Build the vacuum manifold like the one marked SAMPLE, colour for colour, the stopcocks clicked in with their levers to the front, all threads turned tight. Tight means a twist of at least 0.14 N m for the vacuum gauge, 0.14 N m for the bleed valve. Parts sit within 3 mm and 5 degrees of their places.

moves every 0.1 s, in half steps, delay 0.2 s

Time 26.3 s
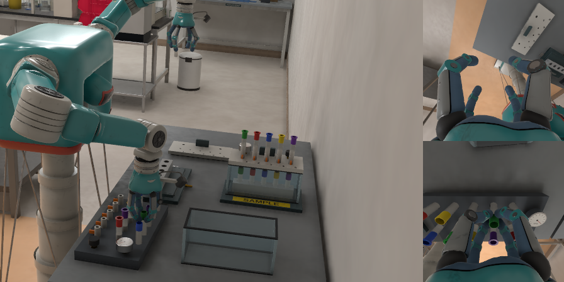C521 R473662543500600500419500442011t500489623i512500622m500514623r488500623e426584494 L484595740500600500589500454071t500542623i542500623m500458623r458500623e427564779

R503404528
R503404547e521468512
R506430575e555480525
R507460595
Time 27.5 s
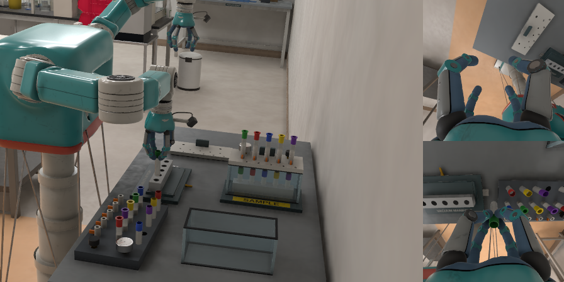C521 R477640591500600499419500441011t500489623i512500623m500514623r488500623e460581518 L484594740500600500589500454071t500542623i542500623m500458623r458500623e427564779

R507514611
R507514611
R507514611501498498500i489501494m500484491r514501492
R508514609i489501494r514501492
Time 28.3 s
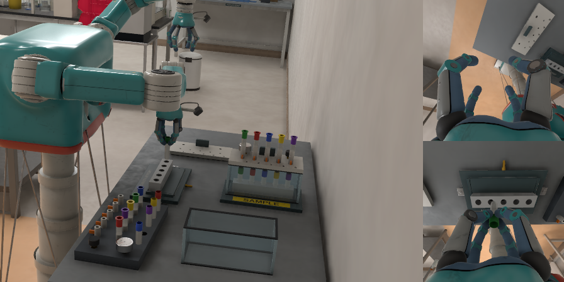C521 R480648638499600500420499440011t500489623i512500623m500514623r488500623e479588563 L484595740500600500589500454071t500542623i542500623m500458623r458500623e427564779

R501512513t500511494i488502494r515502492
R498502504i487502493m500482490r515502491
Ri487502493r515502491
Ri487502493r516502491
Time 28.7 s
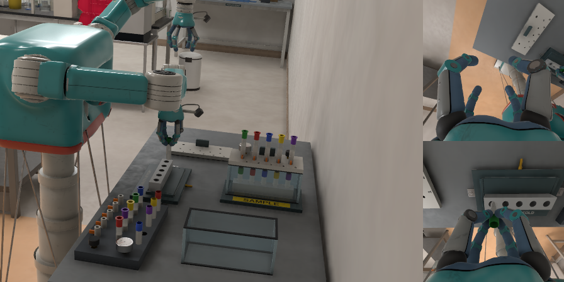C521 R481652645500600500420500440011t500489623i512500623m500513623r488500623e478590573 L484595740500600500589500454071t500542623i542500623m500458623r458500623e427564779

Rt500512493i486502492m501481489r516502491
Ri486502492r516502491
Ri486502492r516502490
R498498499i485502492m501480488r517502490
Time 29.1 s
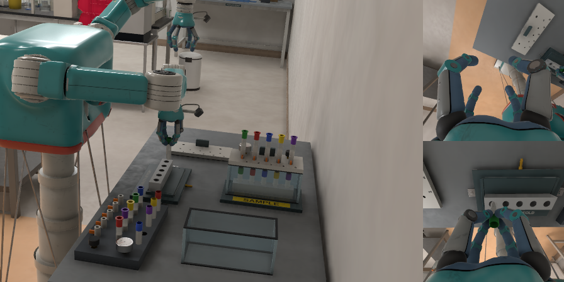C521 R481652645500600500420500440011t500489623i512500623m500513623r488500623e478590573 L484595740500600500589500454071t500542623i542500623m500458623r458500623e427564779

Rt500513493i485502492m501480488r517502490
R492506503i485502492m501479488r518502490
R488514508t500513492i484502491m501479487r518502489
R489522506t500514492i484502491m501479487r518502489
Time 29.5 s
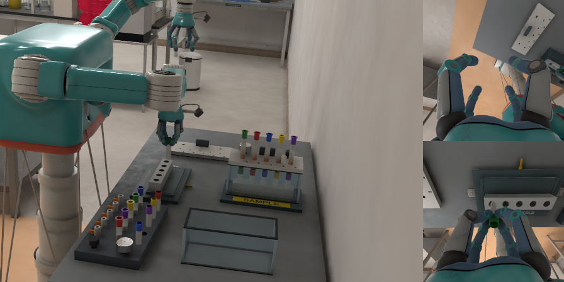C521 R481652645500600500420500440010t500490623i512500623m500513623r488500623e478590573 L484595740500600500589500454071t500542623i542500623m500458623r458500623e427564779

R495526502i484502491m501479487r518502489
R498528499i484502491m501479487r518502489
R498526499i484502491m501479487r518502489
R498520499i484502491m501478487r518502489
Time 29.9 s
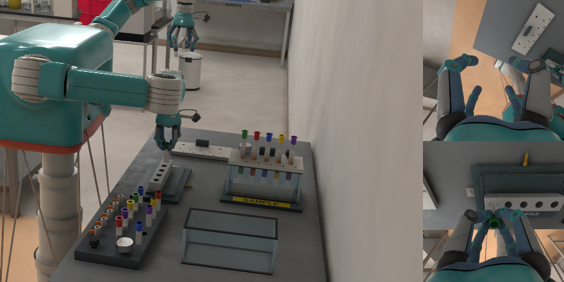C521 R479657646500600500420500440010t500490623i512500623m500513623r488500623e478593574 L484595740500600500589500454071t500542623i542500623m500458623r458500623e427564779

R500514500i484502491m501478487r518502489
Ri484502491m501478487r518502489
R498500499i484503491m501478487r518502489
Ri484503492m501478487r518503490
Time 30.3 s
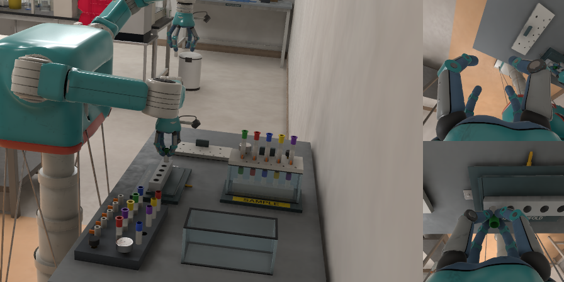C521 R479662646500600500420500440010t500490623i512500623m500513623r488500623e478596574 L484595740500600500589500454071t500542623i542500623m500458623r458500623e427564779

Ri484503492m501478487r518503490
Rt500510494i488502494m501483491r514502493
R498498499500498500500t500504498i496501498m500494497r505501498
Rt500499500i501500500m500501500r499500500
Rt500498500i502500500m500502500r498500500
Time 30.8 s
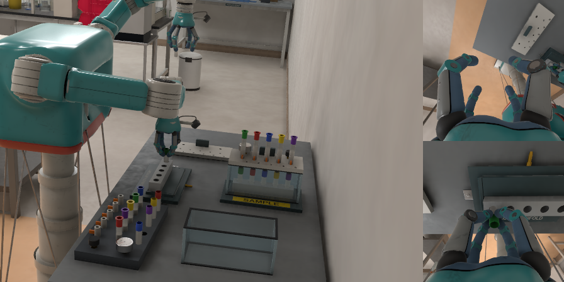C521 R479661646500600500420500440010t500490623i512500623m500513623r488500623e478596574 L484595740500600500589500454071t500542623i542500623m500458623r458500623e427564779

Rt500497500i503500500m500503500r497500500
Rt500496499i504500499m500504499r496500499
R500496500t500492500i507500500m500507500r493500500
R500478500m500505500r494500500
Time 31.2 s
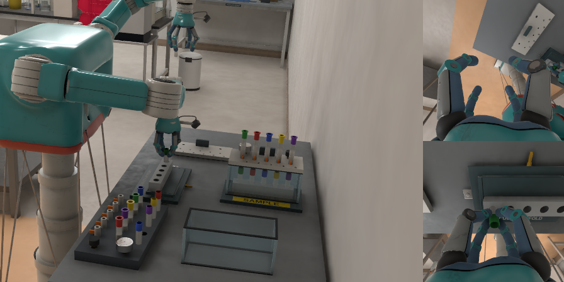C521 R479661646500600500421500439015t500487623i514500623m500516623r486500623e478596574 L484595740500600500589500454071t500542623i542500623m500458623r458500623e427564779

R498458499m500503500
R498440490500502500500
R497432477
R498444446
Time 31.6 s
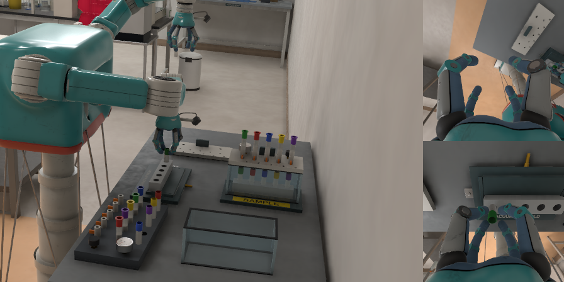C521 R479657646500600500421500439028t500480623i520500623m500521623r480500623e478594574 L484595740500600500589500454071t500542623i542500623m500458623r458500623e427564779

R497466415
R498486398500502500500
R498502394
R498508394
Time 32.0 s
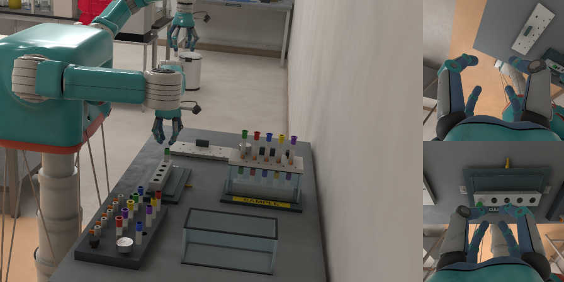C521 R479647635500600500420500440029t500479623i521500623m500521623r479500623e478587562 L484595740500600500589500454071t500542623i542500623m500458623r458500623e427564779

R496510393
R495508395
R497508395497502501500
R497508395
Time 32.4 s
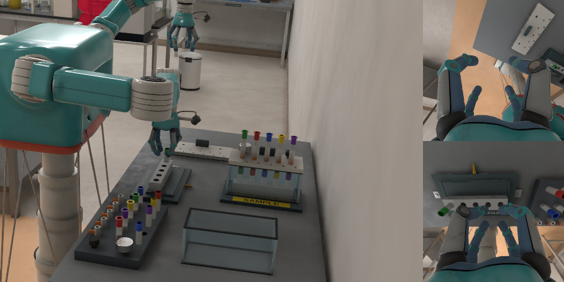C521 R479648612500600500420500440029t500479623i521500623m500521623r479500623e473587539 L484595740500600500589500454071t500542623i542500623m500458623r458500623e427564779

R499510396500502500500
R498512403
R497514413
R498516440
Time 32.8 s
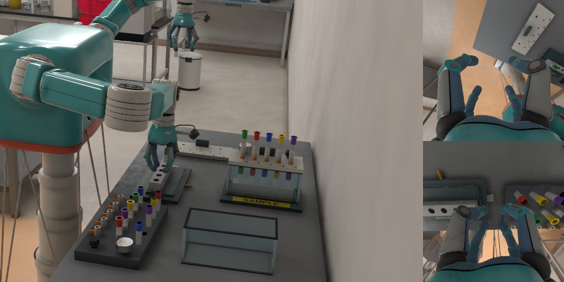C521 R479650589500600500419500441029t500479623i521500623m500521623r479500623e462587519 L484595740500600500589500454071t500542623i542500623m500458623r458500623e427564779

R498516466
R499510487
hold
hold
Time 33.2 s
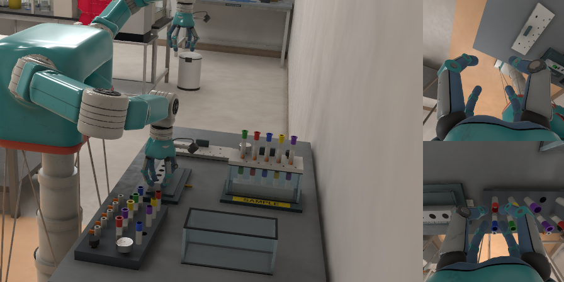C521 R479654576500600500419500442029t500479623i521500623m500521623r479500623e452587509 L484595740500600500589500454071t500542623i542500623m500458623r458500623e427564779

hold
hold
R499520502e505506504
R499540502500502500500
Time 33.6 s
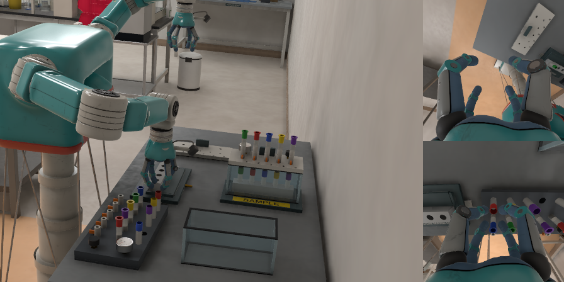C521 R479655575500600500419500442029t500479623i521500623m500521623r479500623e452587509 L484595740500600500589500454071t500542623i542500623m500458623r458500623e427564779

R498544499
R498534499
R498518499
hold
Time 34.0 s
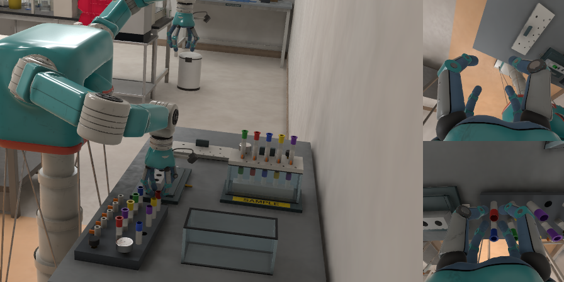C521 R479662575500600500418500442029t500479623i521500623m500521623r479500623e453590510 L484595740500600500589500454071t500542623i542500623m500458623r458500623e427564779

hold
hold
Rt500504500i495500500m500496500r505500500
hold
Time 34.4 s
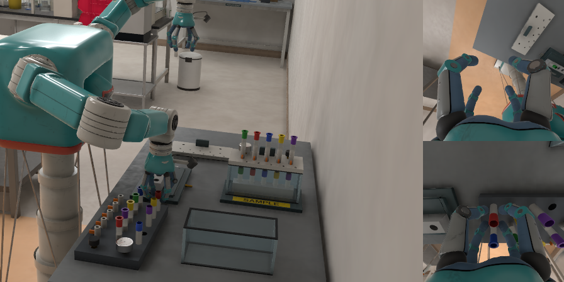C521 R479664575500600500418500442029t500479623i521500623m500521623r479500623e453592510 L484595740500600500589500454071t500542623i542500623m500458623r458500623e427564779

Rt500504500i495500500m500495500r505500500
Rt500504500i494500500m500495500r505500500
Rt500504500i495500500m500495500r505500500
Rt500504500i494500500m500495500r505500500
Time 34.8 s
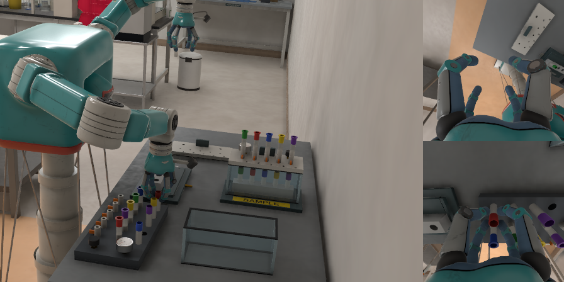C521 R479664575500600500418500442022t500483623i517500623m500518623r483500623e453592510 L484595740500600500589500454071t500542623i542500623m500458623r458500623e427564779

Rt500504500i494500500m500495500r506500500
Ri499500499m500499500r501500499
Rt500504497i491500495m500492496r509500495
Rt500509494i484500490m500485491r516500490
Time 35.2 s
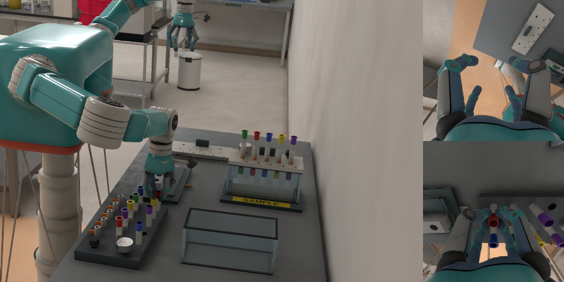C521 R479664575500600500418500442014t500487623i513500624m500514624r486500624e453592510 L484595740500600500589500454071t500542623i542500623m500458623r458500623e427564779

Rt500513492i479500486m500480487r521500487
Rt500512493i480500487m500481488r520500488
R499488502t500511494i480500488
R499470502i481500489m500482489
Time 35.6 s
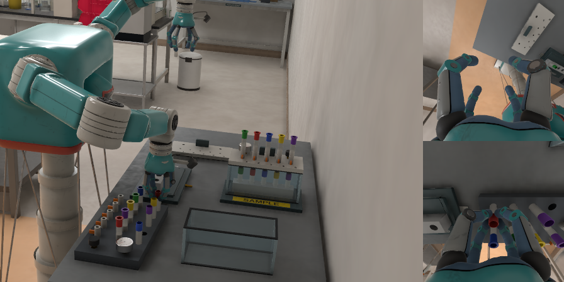C521 R479664575500600500418500442011t500488622i512500623m500512623r487500623e453592510 L484595740500600500589500454071t500542623i542500623m500458623r458500623e427564779

R499448508
R499432522
R500436548
R500456579500498500500
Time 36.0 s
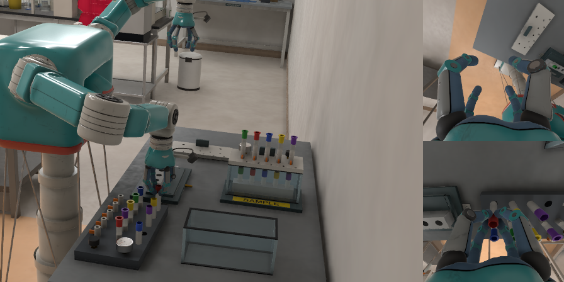C521 R479659576500600500418500442011t500488622i511500623m500512622r487500623e453589510 L484595740500600500589500454071t500542623i542500623m500458623r458500623e427564779

R499474600e567498581
R498486607500498500500e566500591
R499492609
R497496608500498500500
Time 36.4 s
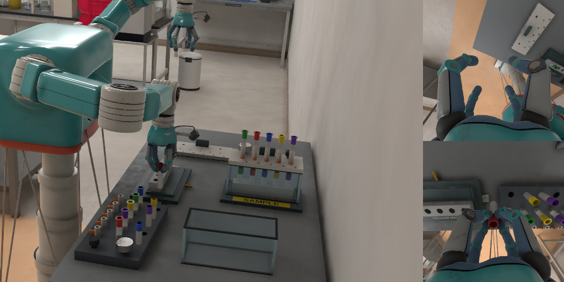C521 R479649591500600500419500442011t500488622i511500623m500512622r487500623e463586520 L484595740500600500589500454071t500542623i542500623m500458623r458500623e427564779

R499496609
R499496609501498498500
R497498604501498498500
R498504596500498500500
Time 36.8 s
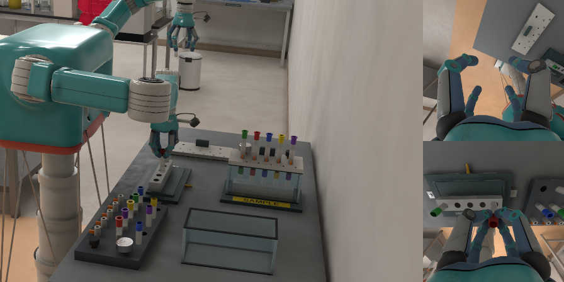C521 R479648614500600499420499441011t500488622i511500623m500512622r487500623e474587542 L484595740500600500589500454071t500542623i542500623m500458623r458500623e427564779

R499510576500498500500
R498516548
R499512522
R499506506
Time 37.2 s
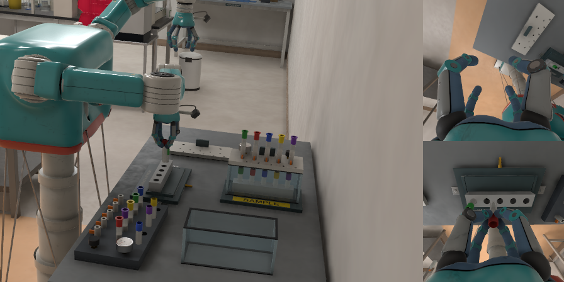C521 R478649634500600499421499439011t500488622i511500623m500512622r487500623e478589562 L484595740500600500589500454071t500542623i542500623m500458623r458500623e427564779

hold
hold
hold
hold
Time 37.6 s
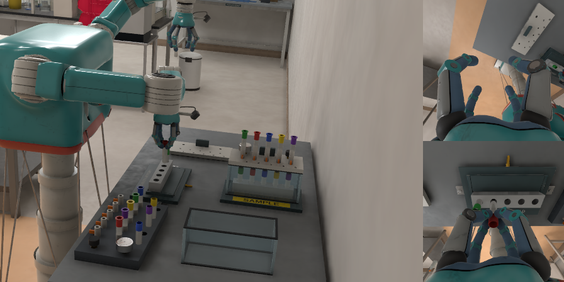C521 R478652637500600499421500439011t500488622i511500623m500512622r487500623e479590565 L484595740500600500589500454071t500542623i542500623m500458623r458500623e427564779

R497510501
R497526501
R497536501
R500534500
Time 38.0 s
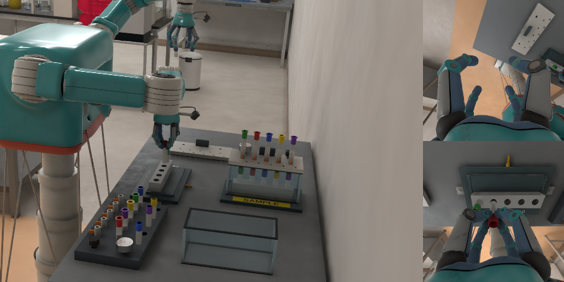C521 R478652637500600500421500439011t500488622i511500623m500512622r487500623e479591565 L484595740500600500589500454071t500542623i542500623m500458623r458500623e427564779

R500528500
R497520501
R497508501
hold
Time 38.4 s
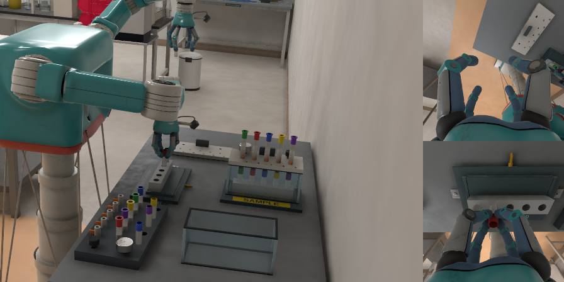C521 R478660637500600499421500439011t500488622i511500623m500512622r487500623e478595566 L484595740500600500589500454071t500542623i542500623m500458623r458500623e427564779

hold
hold
R498498499500498500500t500506497i490500495m499490495r511500495
Rt500501500i499500500m500499500r501500500
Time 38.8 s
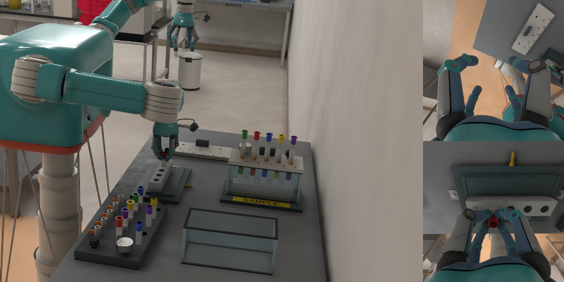C521 R478661638500600499421500439011t500488622i511500623m500512622r487500623e478596566 L484595740500600500589500454071t500542623i542500623m500458623r458500623e427564779

Rt500498500i501500500m500501500r499500500
R500494500t500497500i503500500m500502500r497500500
R500480500t500496499i503500499m500503499r496500499
R498460499501502498500t500494500i508500499m500506499r493500499
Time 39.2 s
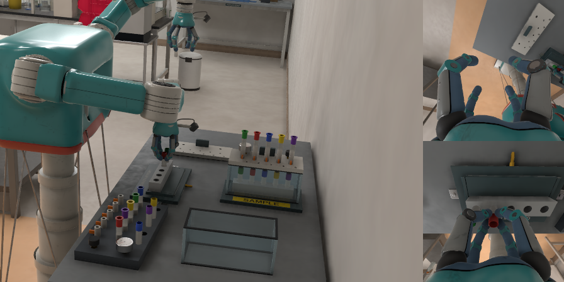C521 R478661637500600500421500439013t500487623i513500624m500514623r486500624e478596566 L484595740500600500589500454071t500542623i542500623m500458623r458500623e427564779

R498438490i507500500m500506500r494500500
R496430474t500496501
R495442443
R493464413499500502500
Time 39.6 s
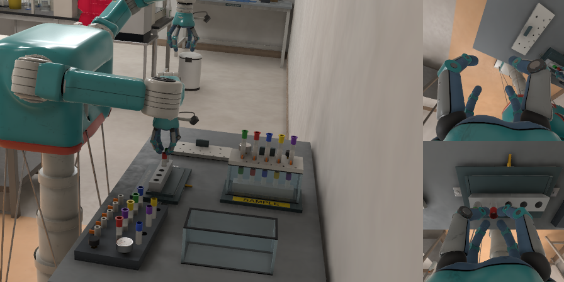C521 R478654637501600500421500439024t500481622i518500622m500518622r481500623e478592564 L484595740500600500589500454071t500542623i542500623m500458623r458500623e427564779

R491486397t500499500
R490500395
R491504393500502500500
R491504393
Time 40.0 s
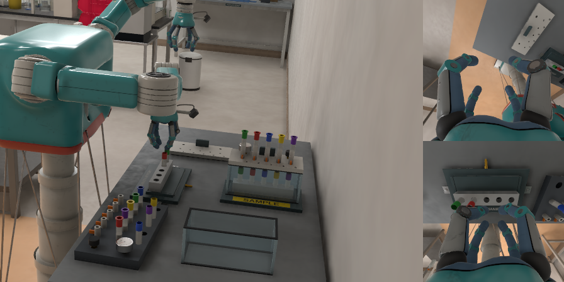C521 R477646620500600500421500439028t500480623i521500623m500521623r479500623e476587548 L484595740500600500589500454071t500542623i542500623m500458623r458500623e427564779

R491504393
R490506395e438486404
R490506395
R490504395500502500500
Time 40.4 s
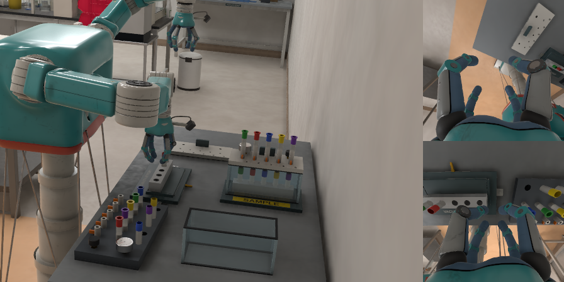C521 R476647597501600500420501440028t500479623i521500623m500521623r479500623e466586525 L484595740500600500589500454071t500542623i542500623m500458623r458500623e427564779

R491504393
R491504393
R491504393
R491504393499502502500
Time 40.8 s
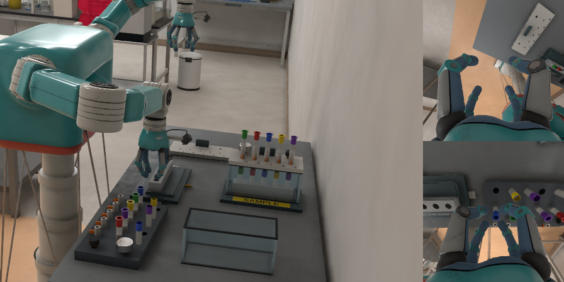C521 R474649575501600501419501441028t500479623i521500623m500521623r479500623e449583507 L484595740500600500589500454071t500542623i542500623m500458623r458500623e427564779

R491506393
R492506396
R493508403
R494510412
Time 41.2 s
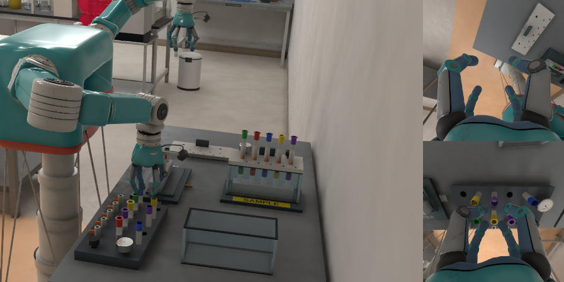C521 R473650551500600500419500441028t500479623i521500623m500521623r479500623e429579495 L484595740500600500589500454071t500542623i542500623m500458623r458500623e427564779

R493514438
R495516467
R499510487
hold
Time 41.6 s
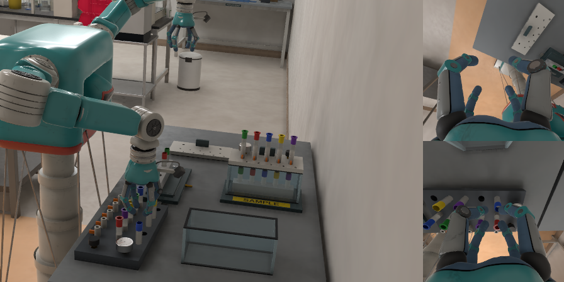C521 R472653533500600501419500441028t500479623i521500623m500521623r479500623e416576492 L484595740500600500589500454071t500542623i542500623m500458623r458500623e427564779

hold
hold
hold
R497520503500502500500
R497542503e513512499
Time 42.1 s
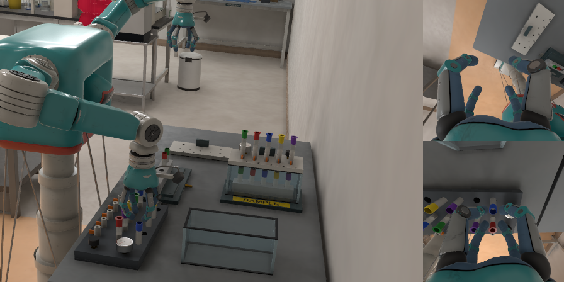C521 R472655532500600500419500441028t500479623i521500623m500521623r479500623e416577492 L484595740500600500589500454071t500542623i542500623m500458623r458500623e427564779

R497546501
R500536500499500497500
R497520501
R499504502
